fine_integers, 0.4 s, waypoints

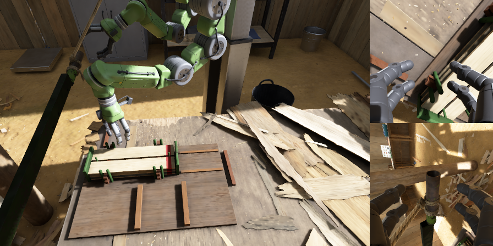R 519 -15 1008, 87 3 -50, -50 -2 -87, 81, tips 18 -49 147, 18 48 146, -18 49 146, -18 -49 147. L 481 348 802, -2 12 -99, -41 90 12, 56, tips 18 36 146, 18 -36 146, -18 -36 146, -18 36 146. Base. Camera 413 994 1438, -21 -69 -69, -95 30 0
51880,-1501,100834,-16073,15446,-8945,8093,1842,-4861,14690,1842,4832,14648,-1842,4875,14638,-1842,-4852,14653,48132,34758,80235,-6538,30583,1977,5604,1842,3587,14627,1842,-3617,14644,-1842,-3598,14622,-1842,3574,14636,0,0,0

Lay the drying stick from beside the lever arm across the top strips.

51852,-1498,100849,-16072,15441,-8945,8144,1842,-4885,14689,1842,4868,14647,-1842,4880,14637,-1842,-4862,14645,50544,29273,80313,-14594,27817,808,5603,1842,3533,14630,1842,-3649,14648,-1842,-3632,14626,-1842,3551,14641,-13,-7,0
